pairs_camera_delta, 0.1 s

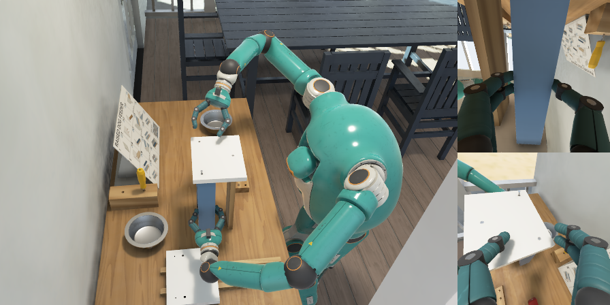R -76 -86 1362, -34 92 -19, -94 -34 2, 73, tips 0 -48 145, 12 41 147, -12 42 147. L -79 212 1396, -10 -69 72, -99 6 -8, 53, tips 0 34 145, 12 -35 146, -12 -36 146. Base. Camera 1283, 4 -73 -68

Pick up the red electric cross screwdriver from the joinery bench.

R: position x=+0 y=-19 z=+49 rotation rx=+10.5 ry=-2.6 rz=-4.3 grip=-10 thumb thumb_x=+0 thumb_y=+6 thumb_z=+0 index index_x=+0 index_y=-5 index_z=+0 middle middle_x=+0 middle_y=-4 middle_z=+0 | L: position x=-1 y=+1 z=+0 rotation rx=-0.1 ry=-0.2 rz=-0.2 grip=-15 thumb thumb_x=+0 thumb_y=-40 thumb_z=-16 index index_x=+0 index_y=+32 index_z=-10 middle middle_x=+0 middle_y=+34 middle_z=-12 | base forward=+0 left=+0 turn_left=+0.0
